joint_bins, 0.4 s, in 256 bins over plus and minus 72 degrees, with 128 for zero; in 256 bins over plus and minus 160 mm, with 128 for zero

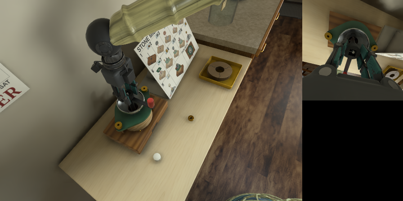R joints 129 13 46 78 -44 -73 37, 845 -24 216, 0 -1 -100, 9 -100 1, 38. Torso joints 577. Camera 525 183 675, 41 -41 -82, -80 -58 -12

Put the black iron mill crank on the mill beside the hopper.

128 128 128 127 128 128 128 66 128
